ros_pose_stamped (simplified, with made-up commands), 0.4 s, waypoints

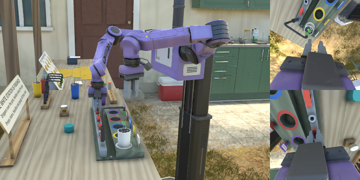R 522 33 81, 0 0 -100, 98 -20 0, 12. L 472 376 260, 0 0 -100, -96 -27 0, 26. Base. Camera 917 1480 626, -37 -89 -28, -92 38 2
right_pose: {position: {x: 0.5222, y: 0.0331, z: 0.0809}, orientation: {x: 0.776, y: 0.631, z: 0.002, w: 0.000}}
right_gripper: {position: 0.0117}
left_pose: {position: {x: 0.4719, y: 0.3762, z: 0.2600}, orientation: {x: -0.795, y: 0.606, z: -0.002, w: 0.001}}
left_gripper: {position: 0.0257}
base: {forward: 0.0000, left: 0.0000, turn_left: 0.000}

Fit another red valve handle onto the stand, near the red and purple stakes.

right_pose: {position: {x: 0.5222, y: 0.0329, z: 0.0629}, orientation: {x: 0.771, y: 0.637, z: -0.001, w: -0.001}}
right_gripper: {position: 0.0001}
left_pose: {position: {x: 0.4735, y: 0.3765, z: 0.2592}, orientation: {x: -0.795, y: 0.606, z: -0.001, w: 0.000}}
base: {forward: -0.0004, left: 0.0000, turn_left: 0.000}
